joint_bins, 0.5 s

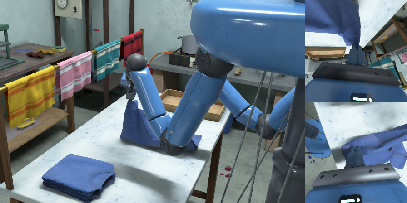R joints -40 25 100 27 -114 91, 399 178 141, -17 40 -90, 63 75 21, 3. L joints 28 16 126 19 -109 -47, 528 380 214, 59 -3 -81, 41 87 26, 5. Torso joints 641. Base. Camera -790 598 759, 90 -21 -39, -21 -98 5

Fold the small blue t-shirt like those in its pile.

127 135 83 161 132 130 1 143 118 123 130 124 108 17 128 128 128 128
